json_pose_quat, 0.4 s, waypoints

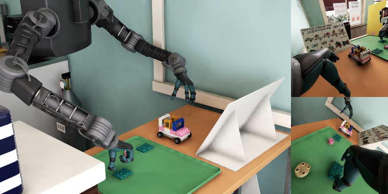R 468 -373 36, -1 1 -100, 32 95 0, 33, tips 15 14 109, 15 80 110, 7 44 74, -10 40 66. L 508 201 108, -8 -44 -90, -86 48 -16, 96, tips 15 12 123, 21 -106 124, 4 -106 126, -12 -106 122. Base. Camera 1084 -1497 776, -39 86 -34, 92 40 -3
{"right": {"position": [0.468, -0.373, 0.036], "rotation": [0.004, -0.164, -0.987, -0.002], "gripper": 0.033, "thumb": [0.015, 0.014, 0.109], "index": [0.015, 0.080, 0.110], "middle": [0.007, 0.044, 0.074], "ring": [-0.010, 0.040, 0.066]}, "left": {"position": [0.508, 0.201, 0.108], "rotation": [0.145, 0.480, -0.848, 0.174], "gripper": 0.096, "thumb": [0.015, 0.012, 0.123], "index": [0.021, -0.106, 0.124], "middle": [0.004, -0.106, 0.126], "ring": [-0.012, -0.106, 0.122]}, "base": [0.000, 0.000, 0.000]}

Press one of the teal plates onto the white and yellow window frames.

{"right": {"position": [0.468, -0.373, 0.005], "rotation": [0.002, -0.164, -0.986, -0.001], "thumb": [0.015, 0.013, 0.109], "index": [0.015, 0.080, 0.109], "middle": [0.007, 0.043, 0.073]}, "left": {"position": [0.509, 0.202, 0.108], "ring": [-0.013, -0.107, 0.122]}}
